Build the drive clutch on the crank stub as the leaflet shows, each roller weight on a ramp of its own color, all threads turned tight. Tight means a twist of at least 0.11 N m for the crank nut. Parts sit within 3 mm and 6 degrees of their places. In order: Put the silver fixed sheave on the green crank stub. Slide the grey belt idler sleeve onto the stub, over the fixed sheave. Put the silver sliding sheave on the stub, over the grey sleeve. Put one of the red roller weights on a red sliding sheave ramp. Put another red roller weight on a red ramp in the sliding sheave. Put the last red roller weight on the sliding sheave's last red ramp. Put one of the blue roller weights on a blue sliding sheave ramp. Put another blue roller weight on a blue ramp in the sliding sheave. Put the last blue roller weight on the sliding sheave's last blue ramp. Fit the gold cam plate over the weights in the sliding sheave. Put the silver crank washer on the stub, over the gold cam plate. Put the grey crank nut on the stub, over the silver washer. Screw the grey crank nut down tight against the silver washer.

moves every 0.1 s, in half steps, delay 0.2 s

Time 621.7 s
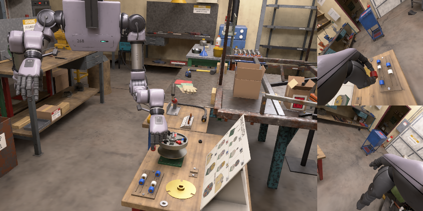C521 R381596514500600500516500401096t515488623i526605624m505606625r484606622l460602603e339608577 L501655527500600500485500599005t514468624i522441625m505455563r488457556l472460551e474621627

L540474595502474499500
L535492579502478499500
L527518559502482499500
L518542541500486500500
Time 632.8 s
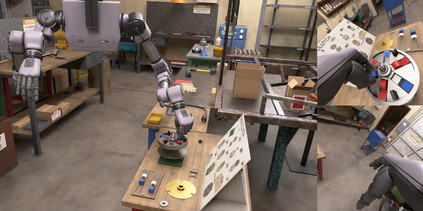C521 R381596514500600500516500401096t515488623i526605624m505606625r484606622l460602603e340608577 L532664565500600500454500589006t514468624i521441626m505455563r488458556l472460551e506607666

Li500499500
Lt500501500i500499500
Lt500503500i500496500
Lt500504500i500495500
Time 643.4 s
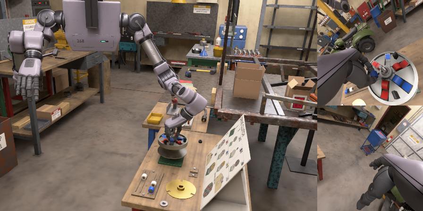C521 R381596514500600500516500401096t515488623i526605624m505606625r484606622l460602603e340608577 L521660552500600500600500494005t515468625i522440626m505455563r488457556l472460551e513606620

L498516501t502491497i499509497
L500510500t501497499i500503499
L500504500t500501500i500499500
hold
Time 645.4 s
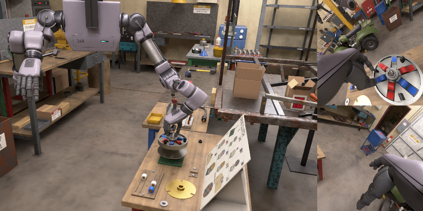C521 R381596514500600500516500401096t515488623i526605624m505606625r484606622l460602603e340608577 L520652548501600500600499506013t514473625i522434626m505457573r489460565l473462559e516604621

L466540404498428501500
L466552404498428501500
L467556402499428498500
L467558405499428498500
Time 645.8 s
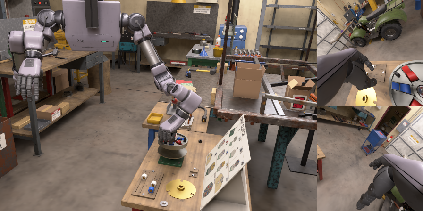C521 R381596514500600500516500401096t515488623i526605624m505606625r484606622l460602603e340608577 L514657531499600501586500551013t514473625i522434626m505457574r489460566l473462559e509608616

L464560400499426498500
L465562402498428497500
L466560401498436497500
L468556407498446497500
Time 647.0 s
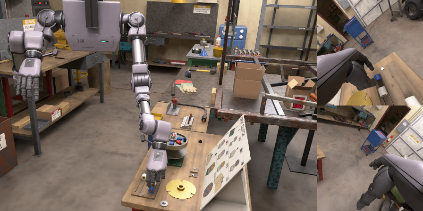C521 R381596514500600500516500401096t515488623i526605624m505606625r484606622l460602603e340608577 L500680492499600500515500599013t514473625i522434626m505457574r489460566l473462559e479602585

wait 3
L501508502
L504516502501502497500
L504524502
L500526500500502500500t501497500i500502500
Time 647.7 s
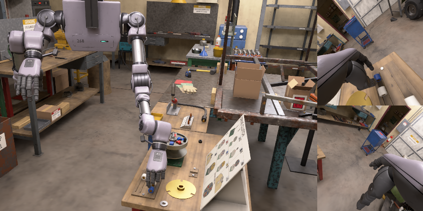C521 R381596514500600500516500401096t515488623i526605624m505606625r484606622l460602603e340608577 L500681492500600500516500599013t514473625i522434626m505457574r489460566l473462559e479602585

L500526500t500494500i499506500
L502518499t500494500
L500510500t500495500i499506500
Lt501498499i500503499
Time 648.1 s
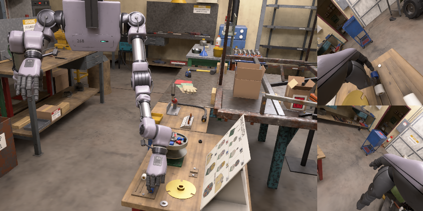C521 R381596514500600500516500401096t515488623i526605624m505606625r484606622l460602603e340608577 L500686492500600500517500599007t515469625i522438626m505457574r489460566l473462559e480599581

Lt501493498i500506498m500500499r500500499l500500499
Lt501489496i499510496m500500497r500500497l500500497
L500502500t501488496i499512496
Lm500500497r500500497l500500498
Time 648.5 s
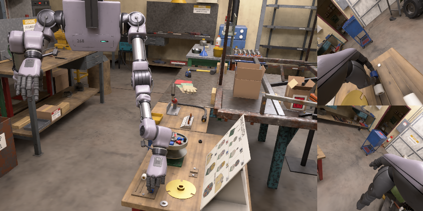C521 R381596514500600500516500401096t515488623i526605624m505606625r484606622l460602603e340608577 L500687492500600500517500599005t515468624i522439626m505457573r489460565l473462559e480597580

Lm500500497r500500497l500500498
Lt502489497m500500497l500500498
Lm500500497r500500497l500500498
hold
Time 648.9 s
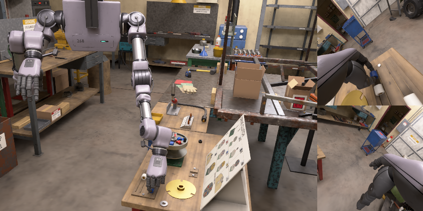C521 R381596514500600500516500401096t515488623i526605624m505606625r484606622l460602603e340608577 L500687492500600500517500599004t514467624i522440626m505457569r489459561l473462556e481596579

L501500502m500500497r500499497l500499498
L501488502
L499472503
L497452511500502500500t503489497m500499498r500499499l500499498
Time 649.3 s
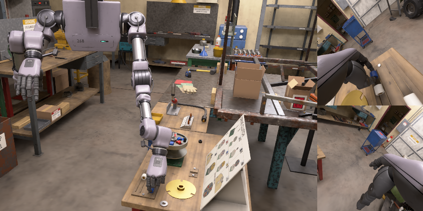C521 R381596514500600500516500401096t515488623i526605624m505606625r484606622l460602603e340608577 L500687492500600500517500599004t514467624i522440626m505457566r488459558l473462553e481597579

L495436526500504500500
L494430555499508498500
L491432584499512498500
L490442605501514497500
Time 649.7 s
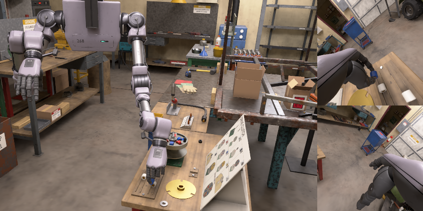C521 R381596514500600500516500401096t515488623i526605624m505606625r484606622l460602603e340608577 L500676496501600500519500598004t513467624i522440626m505456563r488458556l472461551e479606590

L489446615502514499500
L495450621500516500500
L505452624500520500500
L520454622501522497500
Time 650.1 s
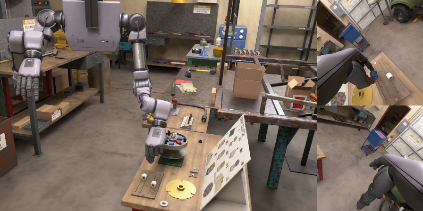C521 R381596514500600500516500401096t515488623i526605624m505606625r484606622l460602603e340608577 L498664517503600499528500596004t514467624i522440626m505456563r488458556l472461551e479617613

L532452619501522497500
L544452616499520498500
L553454611500518500500
L554464601500518500500
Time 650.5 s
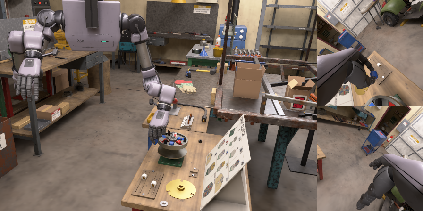C521 R381596514500600500516500401096t515488623i526605624m505606625r484606622l460602603e339608577 L503654542505600498541500591004t514467624i522440626m505456563r488458556l472461551e491618638

L552474590500516500500t504489497i499512495m500499499r500499499l500499500
L539502570500514500500
L528530549500512500500
L514552527
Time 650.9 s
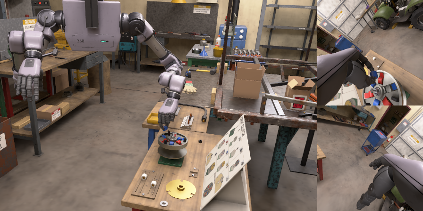C521 R381596514500600500516500401096t515488623i526605624m505606625r484606622l460602603e339608577 L513647562506600496552500586005t514467624i522440625m505455563r488457556l472460551e523597662

L507556512
L503542505500502500500
hold
hold
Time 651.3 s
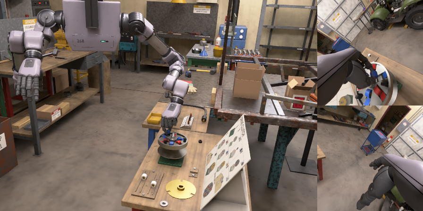C521 R381596514500600500516500401096t515488623i526605624m505606625r484606622l460602603e340608577 L516657567506600496555500584005t514467624i522440625m505455562r488457555l472460551e527591667

hold
hold
hold
L500500500
hold
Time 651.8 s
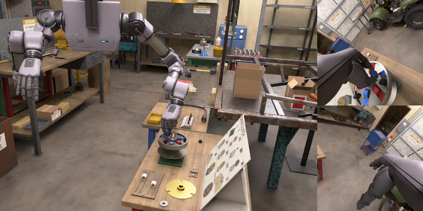C521 R381596514500600500516500401096t515488623i526605624m505606625r484606622l460602603e340608577 L516658567506600496556500583005t514467624i522440625m505455562r488457555l472460551e525593667

hold
L502508499500498500500
L501518497
L499522498
L499520498500498500500
L500518500
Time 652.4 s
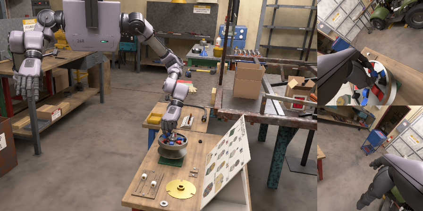C521 R381596514500600500516500401096t515488623i526605624m505606625r484606622l460602603e340608577 L516660567506600496555500584005t514467624i522440625m505455562r488457555l472460551e523595667

L500516500t503491498i499509497
Lt501497499i500503499
Lt500500499i500499500
L500500500t500501500
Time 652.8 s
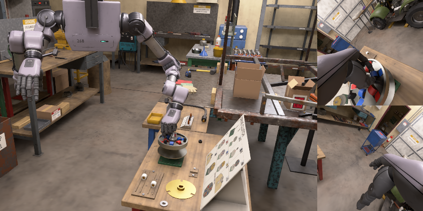C521 R381596514500600500516500401096t515488623i526605624m505606625r484606622l460602603e340608577 L516664567506600496554500584006t514468624i522440625m505455562r488457555l472460551e520598666

Li500499500
Lt500501500
Lt500502500i500498500
Li500499500
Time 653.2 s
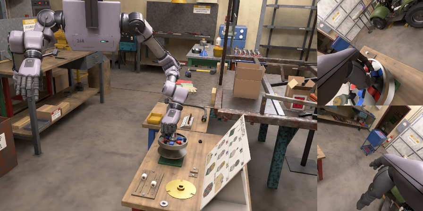C521 R381596514500600500516500401096t515488623i526605624m505606625r484606622l460602603e340608577 L516664567506600496554500584008t514470624i522438625m505455562r488457555l472460551e519598666

hold
Lt501501500
hold
hold
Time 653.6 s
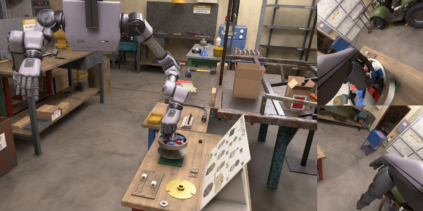C521 R381596514500600500516500401096t515488623i526605624m505606625r484606622l460602603e340608577 L516664567506600496554500584010t514471624i522437625m505455562r488457555l472460551e519598666

L500484500t500502500i500499500
L500466500
L500446496500498500500t500501500i500499500m500501502r500501502l500501502
L496436486501496502500t500501500i500498500m500501506r500502506l500501504
L487440464501494502500t501505500i501494500r500503506l500501504
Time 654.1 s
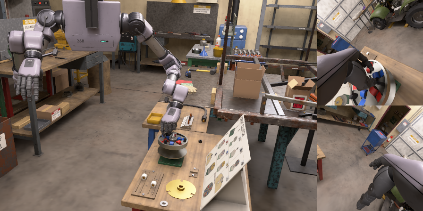C521 R381596514500600500516500401096t515488623i526605624m505606625r484606622l460602603e340608577 L516661567506600496554500584012t514472624i522436625m505455562r488457555l472460551e522596667

L480458442501492502500t501508500i501491500m500500506r500502506l500501505
L468482411502490503500t501509500i501491500m500500506r500501505
L462502390502488503500m500501505l500501503
L454518378502486503500r500500502l500501502
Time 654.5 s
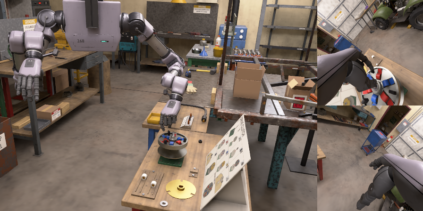C521 R381596514500600500516500401096t515488623i526605624m505606625r484606622l460602603e340608577 L514649560505600497551500586019t515477624i522430625m505456569r489460562l473461556e524596662

L455528382502488503500
L459538389502488503500m500500501
L463544396501488502500
L470562418501490502500
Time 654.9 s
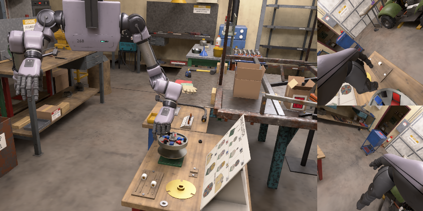C521 R381596514500600500516500401096t515488623i526605624m505606625r484606622l460602603e340608577 L506652538502600499543500590027t515483624i523425625m505457574r489460566l473462559e498616636

L479576444501492502500
L490576473
L495566489
L499540498
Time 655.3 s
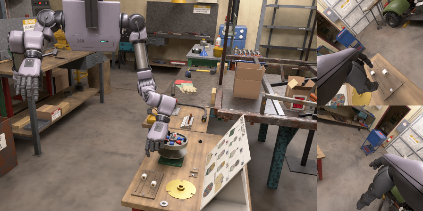C521 R381596514500600500516500401096t515488623i526605624m505606625r484606622l460602603e340608577 L499663520500600501537499593027t515483624i523425625m505457574r489460566l473462559e484617617

hold
L503502501
hold
hold
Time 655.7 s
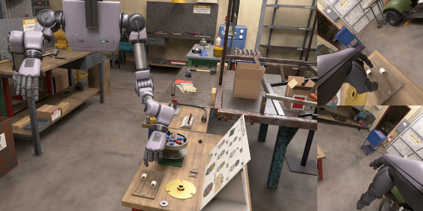C521 R381596514500600500516500401096t515488623i526605624m505606625r484606622l460602603e340608577 L498672518500600501536499593027t515483624i523425625m505457574r489460566l473462559e482617615

L500500500 B505497505
B514491515
B525484527
B534477537
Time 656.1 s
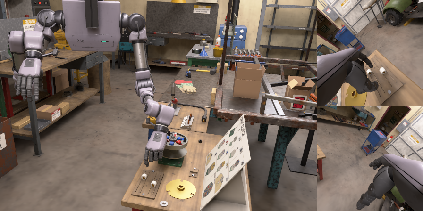C521 R381596514500600500516500401096t515488623i526605624m505606625r484606622l460602603e340608576 L499672519500600501536499593027t515483624i523425625m505457574r489460566l473462559e482617615

B543472545
B550469552
B556466558
B558465560
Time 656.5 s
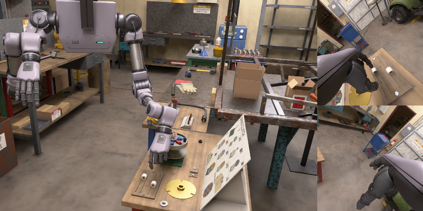C521 R387596497500600500526500403096t515488623i526605624m505606625r484606622l460602603e340608556 L504672514500600500526500596027t515483624i523425625m505457574r489460566l473462559e478617608

B558464561
B559464562
B556466559
B549470552
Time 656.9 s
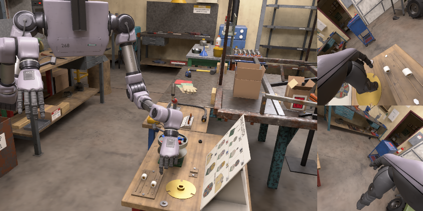C521 R402596470500600500542500409096t515488623i526605624m505606625r484606622l460602603e346608519 L514672506500600501510500600027t515483624i523425625m505457574r489460566l473462559e473617594

B542473545
B534478537
B525484527
B514491515
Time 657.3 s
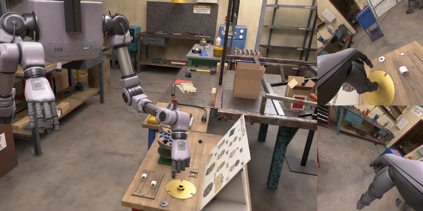C521 R419596447500600500555500417096t515488623i526605624m505606625r484606622l460602603e356608488 L525672500500600500494500600027t515483624i523425625m505457574r489460566l473462559e470617582

hold
L498502504500498500500
hold
L500500500
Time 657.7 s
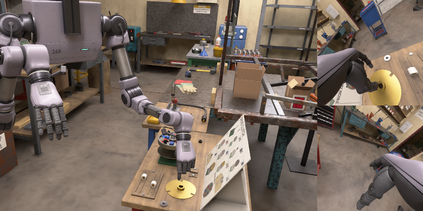C521 R426596440500600500560500420096t515488623i526605624m505606625r484606622l460602603e361608477 L529672498500600500489500599027t515483624i523425625m505457574r489460566l473462559e470617577

hold
hold
hold
L512524511500498500500
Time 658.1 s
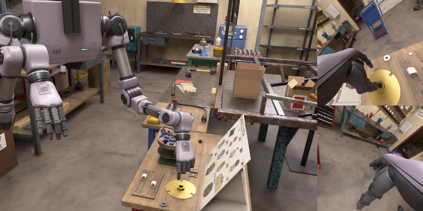C521 R426596440500600500559500420096t515488623i526605624m505606625r484606622l460602603e360608478 L528672498500600500488500599027t515483624i523425625m505457574r489460566l473462559e469617577

L523548521
L521562522500498500500
L512556511499498498500
L505536504
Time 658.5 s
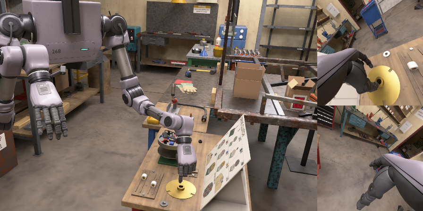C521 R426596440500600500559500420096t515488623i526605624m505606625r484606622l460602603e360608478 L531679501500600501487499599027t515483624i523425625m505457574r489460566l473462559e471617578

L501514502
L501500502500500500500
hold
hold
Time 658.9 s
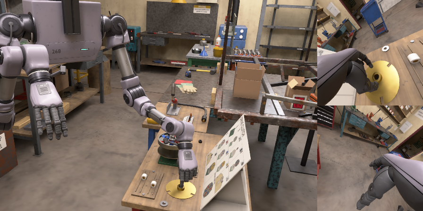C521 R426596440500600500559500420096t515488623i526605624m505606625r484606622l460602603e360608478 L532685502500600500487500599027t515483624i523425625m505457574r489460566l473462559e472616577

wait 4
L502508499
L502518499t500492499i499507499m500500499
L502524499t500499500i500501500m500499500
L500526500t500497500i500502500m500500499
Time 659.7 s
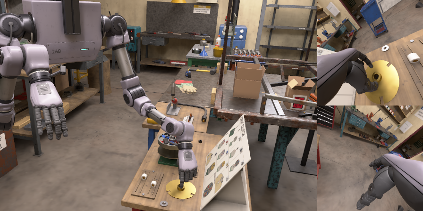C521 R426596440500600500559500420096t515488623i526605624m505606625r484606622l460602603e360608478 L532686502500600500487500599027t515483624i523425625m505457574r489460566l473462559e472616577

L500522500t500489499i499510498m500500498r500500498l500500498
L500518500t500499500i500502500m500500501r500500501l500500501
Lt500502501i500502501m500500501r500500501l500500501
Lt501495500i500504500r500500501
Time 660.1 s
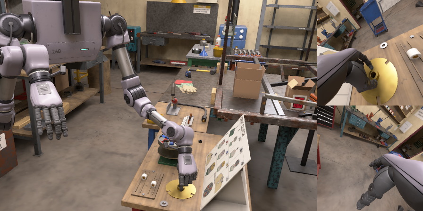C521 R426596440500600500559500420096t515488623i526605624m505606625r484606622l460602603e361608478 L532690502500600500487500599016t515475624i522433624m505456573r489460565l473462558e473616575

Lt502482496i499516495m500500497r500500497l500500498
Lt503471490i498526489
Lt502472490i498526489m500500497r500500497l500500497
Lt503472490i498526489m500500497r500500497
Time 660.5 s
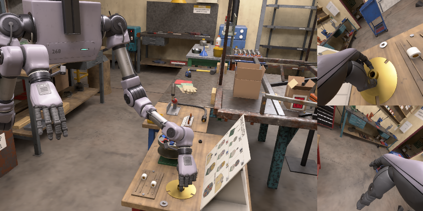C521 R426596440500600500559500420096t515488623i526605624m505606625r484606622l460602603e360608478 L532691502500600500487500599015t515474624i522434625m505456572r489460564l473462559e473616575

L502500499m500500497l500500498
Lm500500497r500500497l500500498
Li498527489m500500497r500499497l500500498
hold
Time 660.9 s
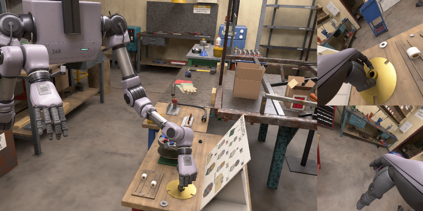C521 R426596440500600500559500420096t515488623i526605624m505606625r484606622l460602603e360608478 L532691502500600500486500599013t513473624i522434625m505456569r489460561l473462556e473616575

Lt506473491m500500497r500499498l500499498
hold
Lm500499497r500499498l500499498
L500496500
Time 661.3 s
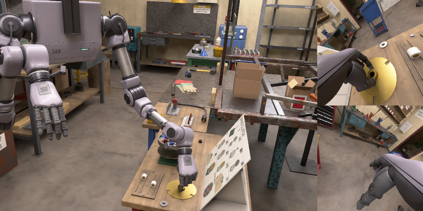C521 R426596440500600500559500420096t515488623i526605624m505606625r484606622l460602603e360608478 L532691502500600500486500599013t513473624i522434625m505456565r488459558l473462553e474615575

L500492500
L500482500t507472490r500499499l500499499
L502468499
L502446499
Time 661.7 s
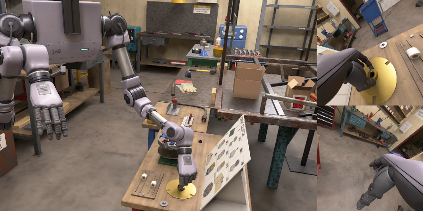C521 R426596440500600500559500420096t515488623i526605624m505606625r484606622l460602603e361608478 L532691502500600500487500599014t513473624i522434625m505455563r488458556l473461552e473616575

L502420499500498500500
L502396499500496500500
L501386502500494500500
L500390507500488500500
